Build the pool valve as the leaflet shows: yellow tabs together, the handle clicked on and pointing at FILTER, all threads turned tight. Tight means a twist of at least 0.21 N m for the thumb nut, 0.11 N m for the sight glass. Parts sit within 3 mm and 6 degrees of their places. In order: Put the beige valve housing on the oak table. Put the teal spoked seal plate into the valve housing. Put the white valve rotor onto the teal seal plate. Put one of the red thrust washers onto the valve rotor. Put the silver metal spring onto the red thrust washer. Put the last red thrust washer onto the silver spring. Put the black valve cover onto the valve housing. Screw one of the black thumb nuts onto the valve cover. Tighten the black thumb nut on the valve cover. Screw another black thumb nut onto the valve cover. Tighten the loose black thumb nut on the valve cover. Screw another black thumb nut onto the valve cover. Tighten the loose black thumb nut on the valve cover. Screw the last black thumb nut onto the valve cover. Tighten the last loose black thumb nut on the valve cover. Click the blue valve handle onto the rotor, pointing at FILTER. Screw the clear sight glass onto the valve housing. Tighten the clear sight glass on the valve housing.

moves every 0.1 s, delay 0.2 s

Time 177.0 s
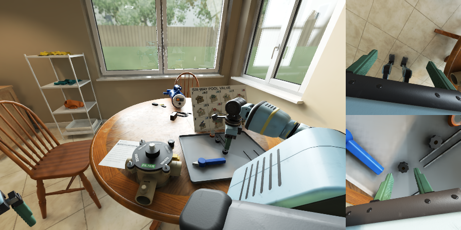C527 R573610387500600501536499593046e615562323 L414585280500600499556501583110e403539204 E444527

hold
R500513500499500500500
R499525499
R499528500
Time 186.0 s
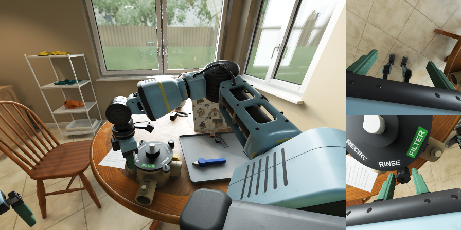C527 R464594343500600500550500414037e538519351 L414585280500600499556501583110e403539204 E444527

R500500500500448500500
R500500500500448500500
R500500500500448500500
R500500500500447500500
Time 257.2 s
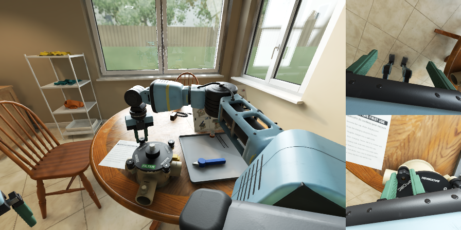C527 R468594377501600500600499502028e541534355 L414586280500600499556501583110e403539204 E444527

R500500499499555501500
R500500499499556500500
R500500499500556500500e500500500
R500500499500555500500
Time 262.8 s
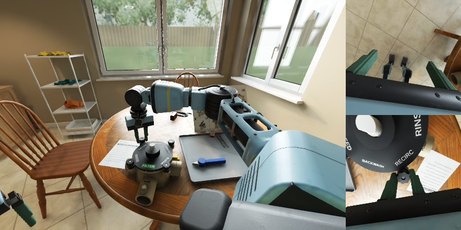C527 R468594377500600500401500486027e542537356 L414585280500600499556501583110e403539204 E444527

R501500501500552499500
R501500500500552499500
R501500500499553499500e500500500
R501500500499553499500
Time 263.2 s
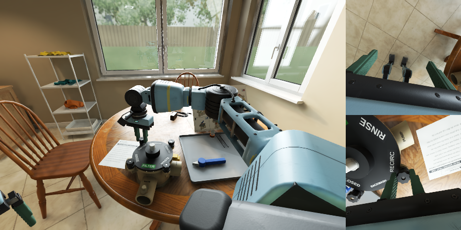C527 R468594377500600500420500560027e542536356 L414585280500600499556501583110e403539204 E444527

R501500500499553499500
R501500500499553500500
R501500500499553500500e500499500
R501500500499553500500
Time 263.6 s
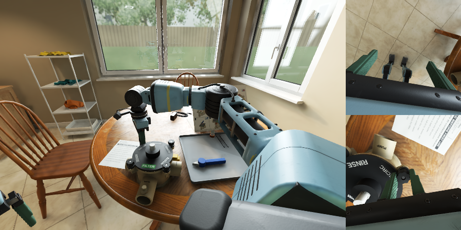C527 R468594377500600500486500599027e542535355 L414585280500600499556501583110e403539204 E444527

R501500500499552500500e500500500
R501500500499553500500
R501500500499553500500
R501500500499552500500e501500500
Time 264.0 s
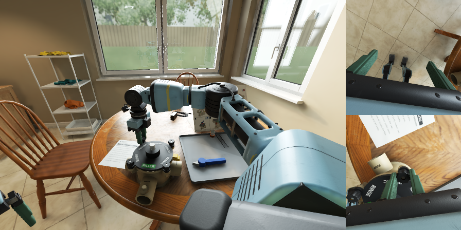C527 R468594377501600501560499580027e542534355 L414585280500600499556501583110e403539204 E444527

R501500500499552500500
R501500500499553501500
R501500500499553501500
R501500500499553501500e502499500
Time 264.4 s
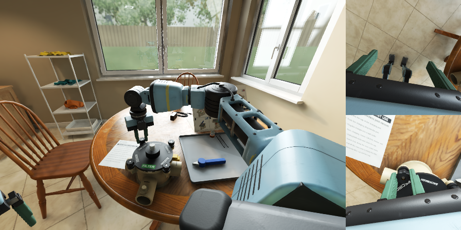C527 R468595377501600500597499524027e541534355 L414585280500600499556501583110e403539204 E444527

R500500500499553501500
R500500500500553501500e502500500
R500500500500552500500
R500500500500552500500
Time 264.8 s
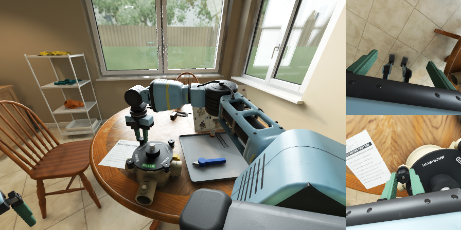C527 R468594377501600500580499440027e541533355 L414585280500600499556501583110e403538204 E444527

R500500500500553500500e501500500
R500500500500553500500
R500500500500541500500
R500500500500520500500
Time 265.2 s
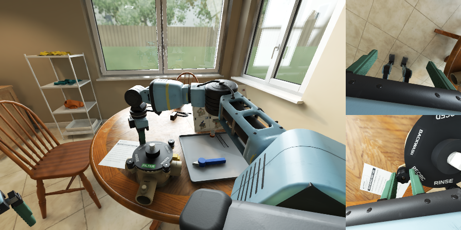C527 R468594377501600500516499401027e541533355 L414585280500600499556501583110e403539204 E444527

hold
hold
R500500500500500500510
hold
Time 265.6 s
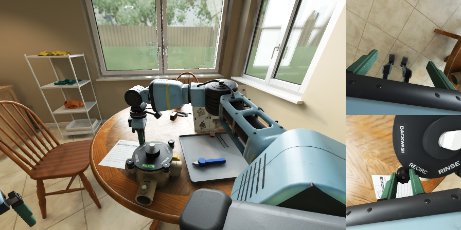C527 R468594377501600500506500400027e541532355 L414585280500600499556501583110e403539204 E444527

hold
hold
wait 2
R500500500500496500500
R500500500500478500500
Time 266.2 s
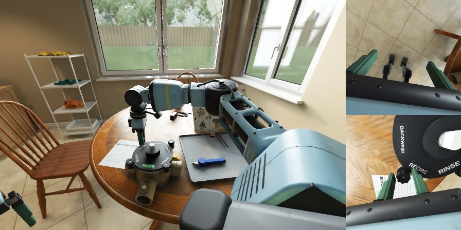C527 R468594377501600500506500400037e541532355 L414585280500600499556501583110e403539204 E444527

R500500500500459500500
R500500500500449500500e500505501
R500500500500447500500
R500500500500448501500
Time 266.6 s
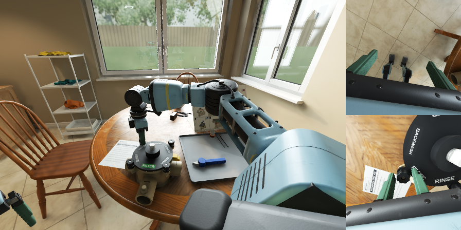C527 R468594377501600500554499416037e541533355 L414585280500600499556501583110e403539204 E444527

R500500500500448501500
R500500500500448500500
R500500500500448500500e500505501
R500500500500447500500
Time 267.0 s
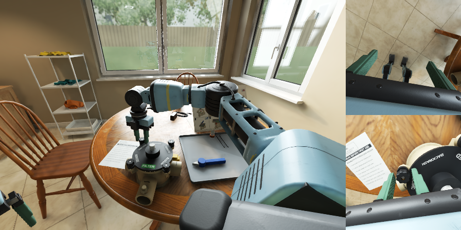C527 R468595377500600500599500488037e542534355 L414585280500600499556501583110e403539204 E444527

R501500500500447500500
R500500500500447500500
R500500500500447500500
R500500500500447500500e501503500
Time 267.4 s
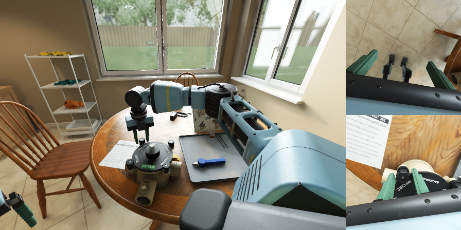C527 R468595377500600499578500563037e542535355 L414586280500600499556501583110e403539204 E444527

R500500500500448500500
R500500500500448500500
R499499500500447500500
R500500500500447500500e500504501
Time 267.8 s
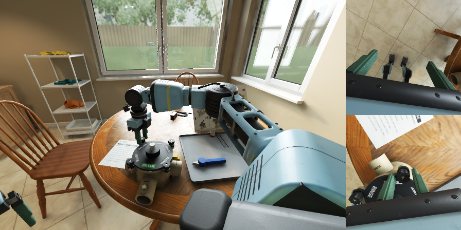C527 R468594377500600499511501599037e542535355 L414584280500600499556501583110e403538204 E444527

R500500500500448501500
R501501501500448501500
R501501500501451500500
R500499500501469500500
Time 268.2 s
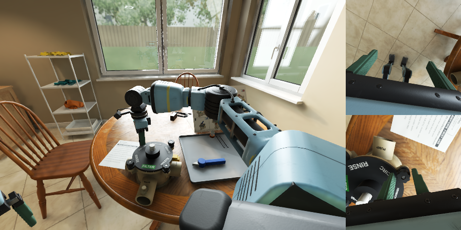C527 R468595377500600499446501584037e542537356 L414586280500600499556501583110e403539204 E444527

R499500500500489500500
R499500500500498500500
hold
R500500500500500500463
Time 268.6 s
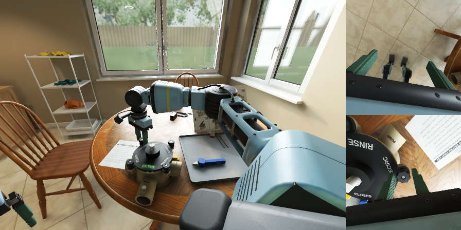C527 R468595377500600500425500566037e542537356 L414586280500600499556501583110e403539204 E444527

hold
hold
hold
hold
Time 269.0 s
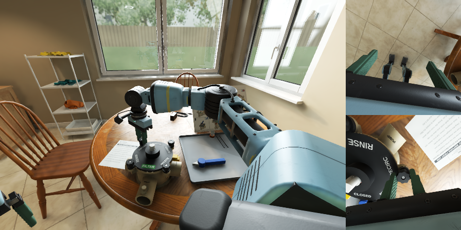C527 R468595377500600500425500566028e542537356 L414586280500600499556501583110e403539204 E444527

hold
R500500500500504500500
R500500500500522500500e500504501
R500500500500541500500
R500500500500549500500
R500500500500550500500
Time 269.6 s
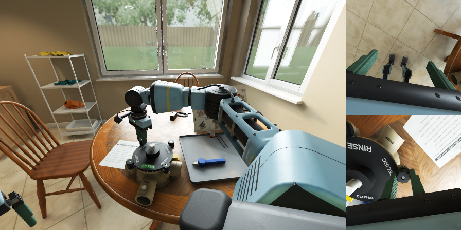C527 R468595377500600500449500586028e542537356 L414585280500600499556501583110e403539204 E444527

R500500500500551500500
R500500500500552500500e501500500
R500500500500552500500
R500500500499551500500
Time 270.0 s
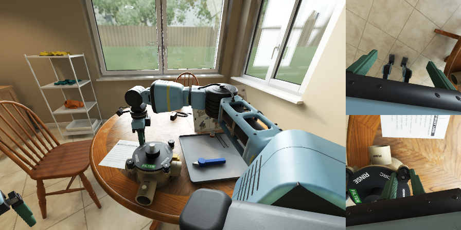C527 R468595377500600500512500599028e542536356 L414585280500600499556501583110e403539204 E444527

R500500500499551500500
R500500500499551500500e500500500
R500500500499552500500
R500500500499552500500
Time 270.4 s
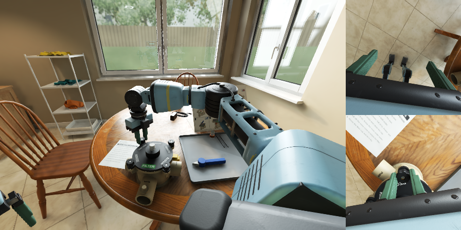C527 R468595377500600500583500555028e542535355 L414585280500600499556501583110e403539205 E444527

R500500500499551500500
R500500500499551500500e500500500
R500500500500552500500
R501500500500552500500
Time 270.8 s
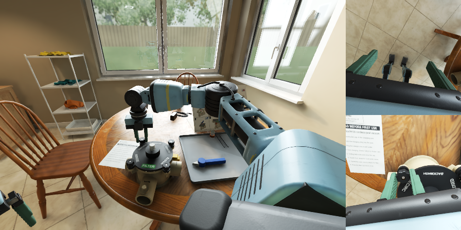C527 R468595377501600500600499492028e541534355 L414585280500600499556501583110e403539204 E444527

R501500500500552500500
R501500500500549500500e501499500
R501500500500532500500
R501500501500514500500
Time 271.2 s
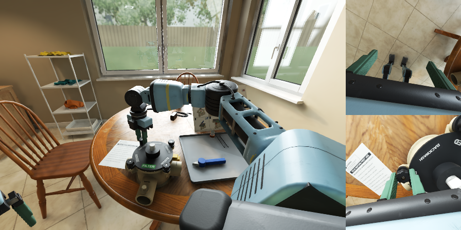C527 R468595377500600500568500426028e542533355 L414585280500600499556501583110e403539204 E444527

hold
hold
R500500500500501500530
hold
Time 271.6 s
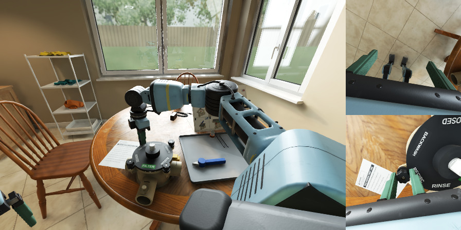C527 R468595377500600500552500415028e542533355 L414585280500600499556501583110e403539204 E444527

hold
hold
R500498500
R502487499
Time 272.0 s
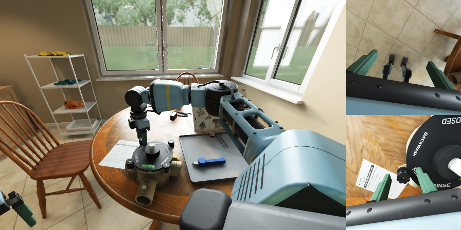C527 R468595377500600500552500414058e542533355 L414585280500600499556501583110e403539204 E444527

R508476499500498500500
R524475497500488500500
R541482496500478500500
R545490495500470500500e546507500
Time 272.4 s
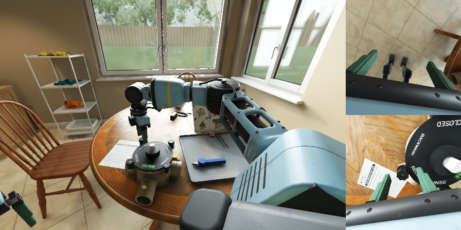C527 R471588377500600500555500416058e547530355 L414585280500600499556501583110e403539204 E444527

R541495495500464499500e539512499
R536499496500462499500e534509497
R532501496500462499500e530508496
R531501497500462500500
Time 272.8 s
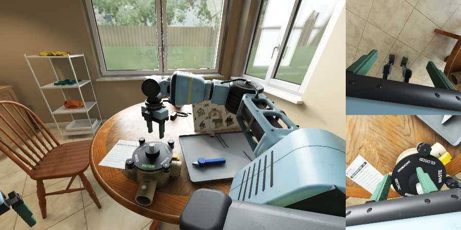C527 R490584374500600500590500456058e565534354 L414585280500600499556501583110e403539204 E444527

R529503497499462500500
R527503497500463499500
R527504497500462499500
R527505497500462500500
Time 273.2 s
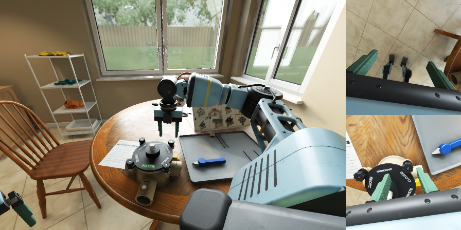C527 R503585373500600500599500511058e577538352 L414585280500600499556501583110e403539204 E444527

R526506497500462500500
R526506497500462499500
R527508497500462499500
R527510497500462500500
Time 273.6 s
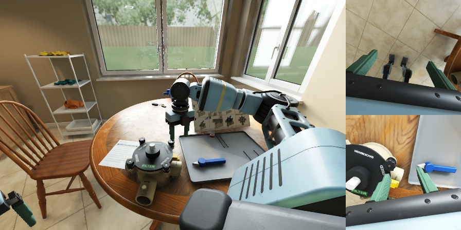C527 R514587371500600500577500563058e587542348 L414585280500600499556501583110e403539204 E444527

R528512496500462500500
R529516497500462500500
R530520497500463499500e525513483
R529529497500466499500e525510481
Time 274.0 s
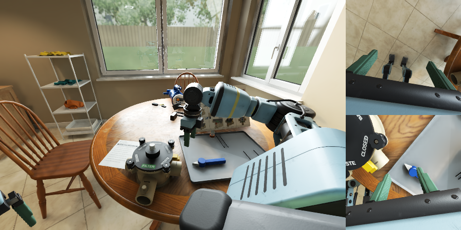C527 R525591370500600500537500593058e598549341 L414585280500600499556501583110e403539204 E444527

R526536497500470500500e522511481
R517533498500480500500
R508524499500491500500
R502513499500497500500
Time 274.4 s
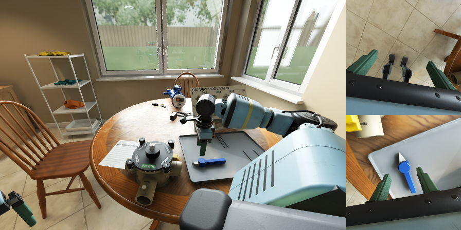C527 R537606368500600500489500599058e606554334 L414585280500600499556501583110e403539204 E444527

R500505500
hold
hold
R501513501501502500500
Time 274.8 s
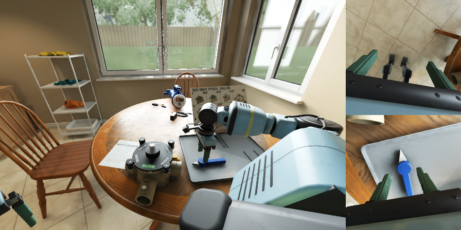C527 R538610368500600500486500599058e607554334 L414585280500600499556501583110e403539204 E444527

R501525501501503499500
R501529501
R500526501
R501516500
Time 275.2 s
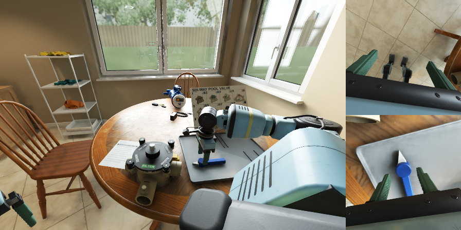C527 R538617368501600500489500599058e606554334 L414585280500600499556501583110e403539204 E444527

R500505500
R500500500
hold
R500500500500500500460
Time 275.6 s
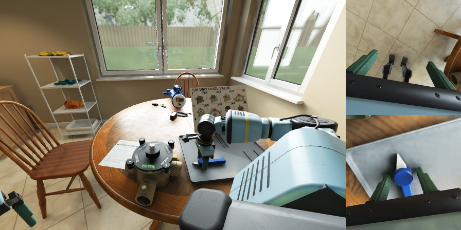C527 R538622368501600500489500599058e606554334 L414585280500600499557501583110e403539204 E444527

R500500500500500500460
R500500500500500500460
R500500500500500500460
R500497500
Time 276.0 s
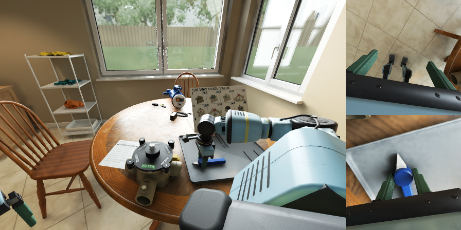C527 R538622368501600500489500599037e606554334 L414585280500600499556501583110e403539204 E444527

R500487500
R500474500
R498463499500498500500
R495456499500494500500
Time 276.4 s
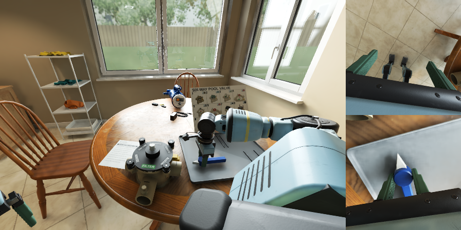C527 R538615368501600500488500599037e607555334 L414585280500600499556501583110e403539204 E444527

R487452498500485500500
R478452496500476500500
R468456493500469500500
R461463492500464499500
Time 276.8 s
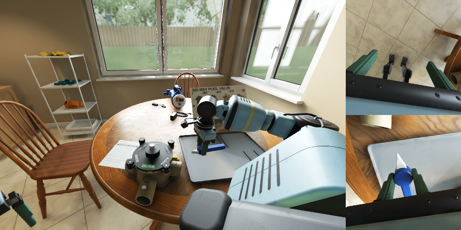C527 R533597368500600501468499595037e603553337 L414585280500600499556501583110e403539204 E444527

R457471492500462499500
R454477492500461500500
R451482491500461500500e459476520
R448486490500463500500e457479517
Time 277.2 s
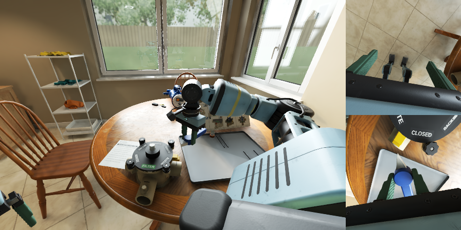C527 R515583364500600501422500563037e588542347 L414585280500600499556501583110e403539204 E444527

R446490489500468500500e454480514
R447492490500474501500e453480510
R455496491500484501500e458487507
R466497493500492501500
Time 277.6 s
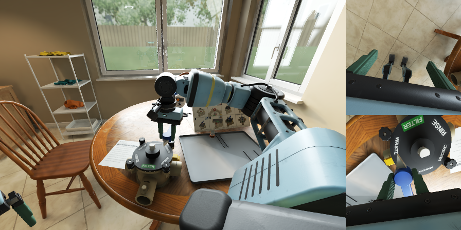C527 R490578360500600500401500516037e568533353 L414585280500600499556501583110e403538204 E444527

R482499497
R495500499
hold
hold
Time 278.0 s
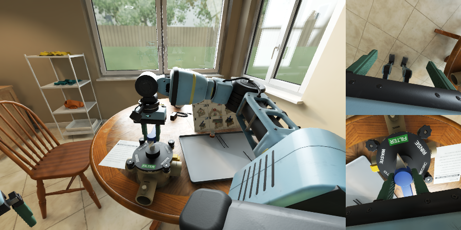C527 R483578358500600500401500512037e559531355 L414585280500600499557501583110e403539204 E444527

R499507500501499499500
R498515500
R499516500
R500512501
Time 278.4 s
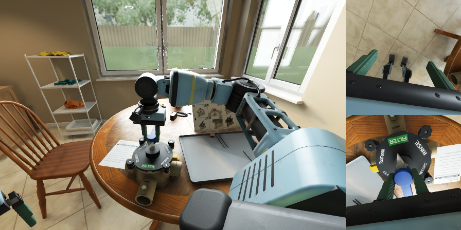C527 R482582358501600501401500511037e559532355 L414585280500600499556501583110e403539204 E444527

R500511501
R500512500
R500511500
R500509500
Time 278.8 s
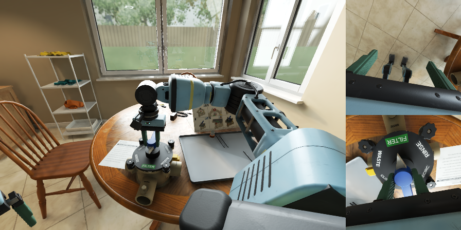C527 R482587358500600501401500511037e559533355 L414585280500600499556501583110e403539204 E444527

R500509500
R500512500
hold
hold
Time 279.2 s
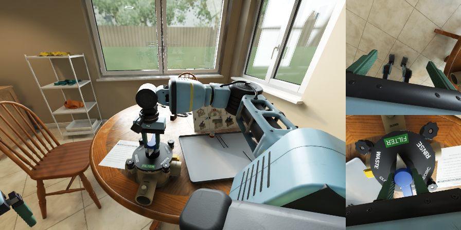C527 R482588359500600501401500511037e559534356 L414585280500600499556500583110e403539205 E444527

R500507500
R500503500
R500498500
R500494500
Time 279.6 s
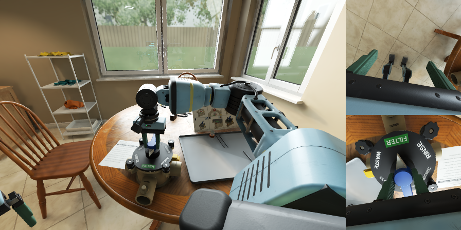C527 R482588359500600501401500512037e559533355 L414585280500600499556501583110e403539204 E444527

hold
hold
R499498499
R499501500
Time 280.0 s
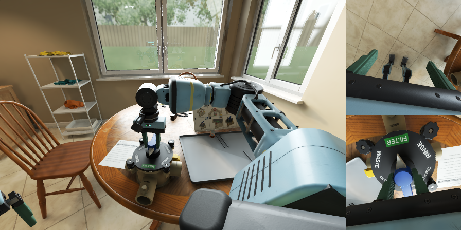C527 R482587358500600501401500512037e559533355 L414585280500600499556501583110e403539204 E444527

hold
hold
hold
R500500500501500500514
hold
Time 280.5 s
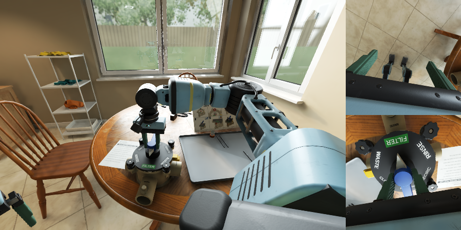C527 R482588358501600501401500511037e559533355 L414585280500600499556501583110e403539204 E444527

hold
hold
R500493500
R500481500
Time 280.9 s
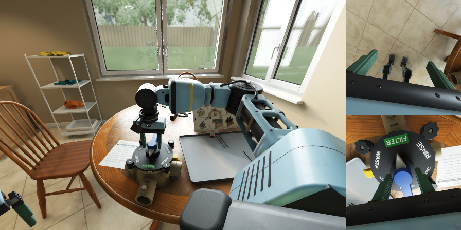C527 R482587359501600501401500511051e559533355 L414585280500600499556501583110e403539204 E444527

R508475505500501500500
R521477515e517501498
R533487526500503500500e526507497
R540501533499506500500e531513496
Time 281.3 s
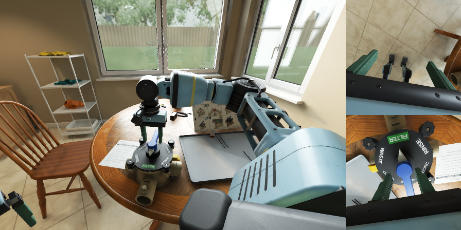C527 R486579361500600502401500512051e563532354 L414585280500600499556500583110e403539205 E444527

R542510534499507500500
R542514534500508500500
R542516534501510499500
R541518533500512499500
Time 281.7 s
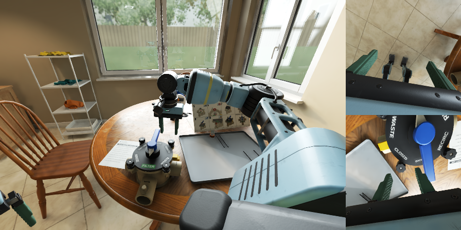C527 R506582377500600501403500524051e576537352 L414585280500600499556501583110e403539204 E444527

R541519533500512500500
R541518534500512500500
R541518533500513500500
R541518533501513500500
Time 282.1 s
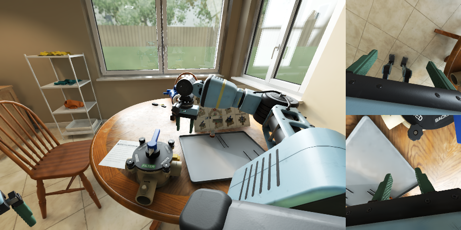C527 R522589390501600500408500539051e586542348 L414585280500600499557501583110e403539204 E444527

R541519533501512500500
R541518533500512500500
R541517534500511500500
R542517534501509500500
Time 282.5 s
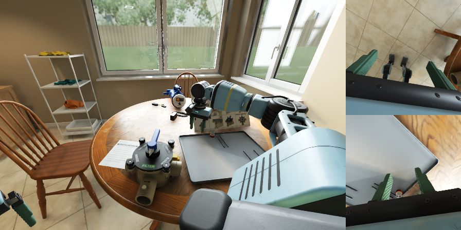C527 R542598406500600500418500557051e590545346 L414585280500600499556501583110e403539204 E444527

R541515533501508500500
R541513533500506500500
R536509530500504500500
R527505523
